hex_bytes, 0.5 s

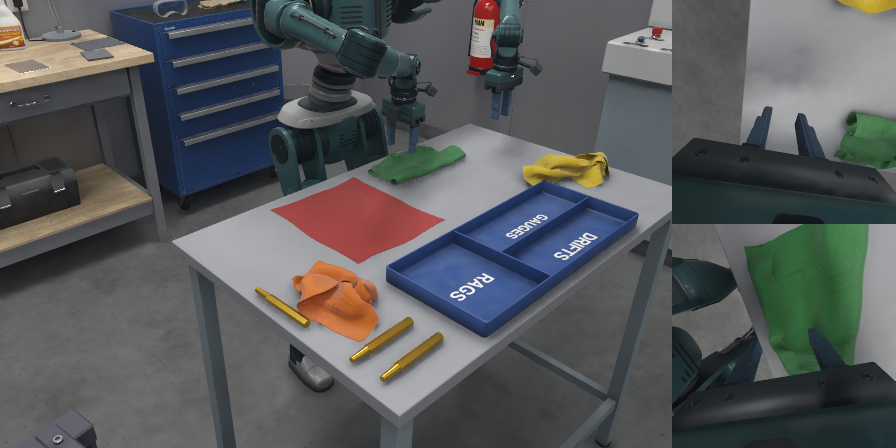R 164 618 1516, -1 100 2, 66 2 -75, 65. L 444 573 1623, 1 100 -1, -74 0 -67, 33. Base. Camera 665, -1 49 87, 100 2 0

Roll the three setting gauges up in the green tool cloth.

80B9727AE8067FF7FAA44800800800800800800B2B800800800
